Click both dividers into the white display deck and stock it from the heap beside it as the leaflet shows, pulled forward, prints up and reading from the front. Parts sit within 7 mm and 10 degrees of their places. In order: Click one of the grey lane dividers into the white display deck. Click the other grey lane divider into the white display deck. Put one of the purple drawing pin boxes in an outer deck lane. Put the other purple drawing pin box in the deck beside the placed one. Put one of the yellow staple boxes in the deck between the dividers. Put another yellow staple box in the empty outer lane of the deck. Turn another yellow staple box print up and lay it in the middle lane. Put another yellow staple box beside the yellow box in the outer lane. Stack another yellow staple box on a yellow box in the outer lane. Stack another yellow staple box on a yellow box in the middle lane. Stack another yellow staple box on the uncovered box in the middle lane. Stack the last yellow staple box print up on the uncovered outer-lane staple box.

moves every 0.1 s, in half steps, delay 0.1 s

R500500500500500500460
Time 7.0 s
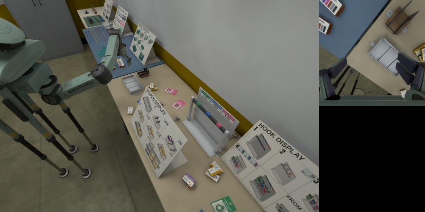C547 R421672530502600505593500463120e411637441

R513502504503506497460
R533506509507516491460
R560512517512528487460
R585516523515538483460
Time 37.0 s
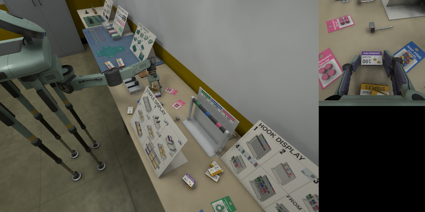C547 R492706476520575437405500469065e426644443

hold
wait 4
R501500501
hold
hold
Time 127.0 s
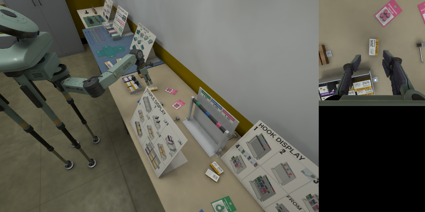C547 R480690492530595507525499403058e404644419

R529512499503506493500
hold
R500502500
R500502500
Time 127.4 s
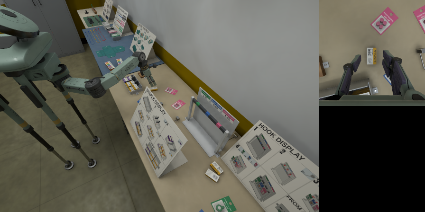C547 R484691492533594508523500403058e405645419

hold
hold
R500518500
R500538500
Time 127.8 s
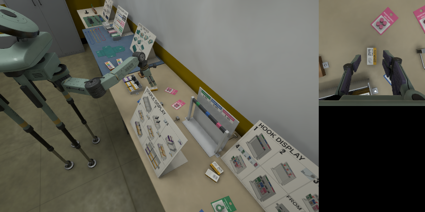C547 R484692492533594508523500403058e405645419

R500554500
R500558500
R500550500
R500538500
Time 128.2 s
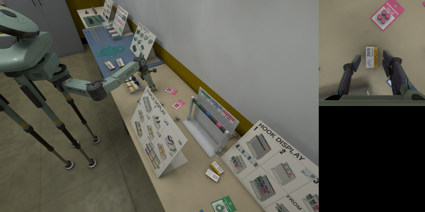C547 R484703492533594508523500403058e406650418

R500518500
R498506499
hold
R500500500500500500460
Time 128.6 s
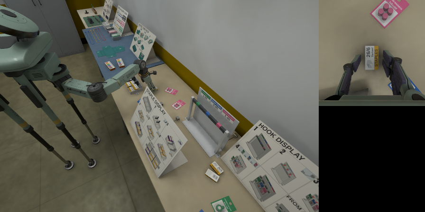C547 R484706492533594508523500403058e406652418

R502500501500500500460
R500500500500500500460
R500500500500500500460
R500500500500500500460
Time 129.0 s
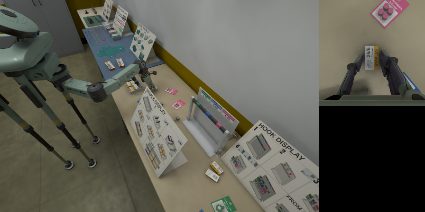C547 R484707492533594508523500403042e406652418

R500500500500500500462
hold
hold
hold
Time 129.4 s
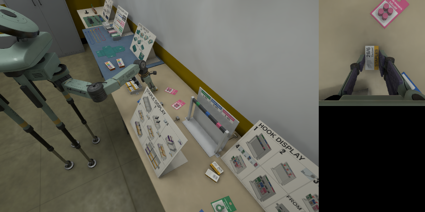C547 R484706492533594508523500403035e406652418

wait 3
R500480500
R499456502
R497428501500502500500
R492414503502506501500
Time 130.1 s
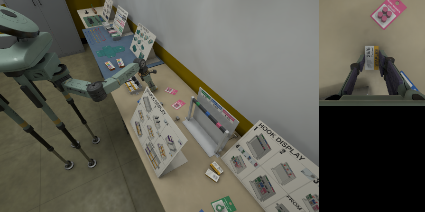C547 R483700492533594508523500403035e405648418

R468424515507526505500
R442444526510548506500
R426472532510558506500
R422490533510564508500
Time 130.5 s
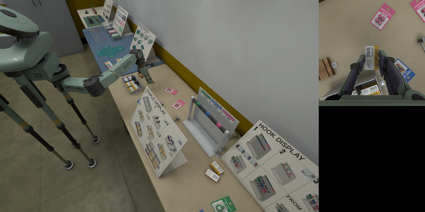C547 R475686496533594505499506400035e403639420

R422500533507566509500
R422504533503566508500
R421510535498566506500e511476541
R424512532493566506500e514476551
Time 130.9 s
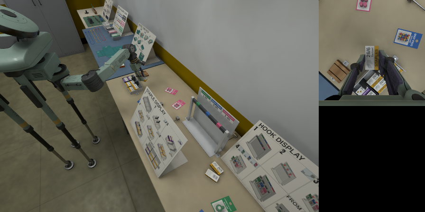C547 R460686502528596496458509410035e403634423

R424516532490566504500
R427516531486562503500
R440514525487550501500
R456512517489538500500
